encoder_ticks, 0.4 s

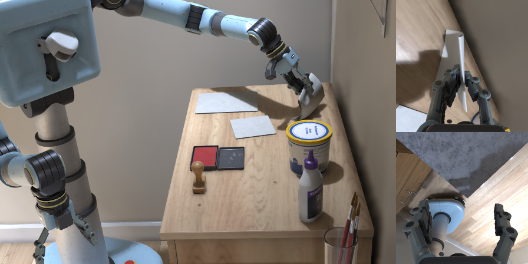R joints 30 0 87 0 -115 0, 513 -241 -14, -2 0 -100, 0 -100 0, 104. L joints 5 62 98 39 -69 115, 499 610 78, 49 33 -81, 82 15 56, 2. Torso joints 422. Camera 1514 -591 807, -70 53 -47, 64 76 -9
2387,2047,3041,2044,735,2047,104,2104,2756,3157,2487,1268,3353,2,422

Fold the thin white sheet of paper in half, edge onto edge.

2387,2047,3041,2044,736,2047,104,2070,2721,3213,2315,1254,3604,0,422
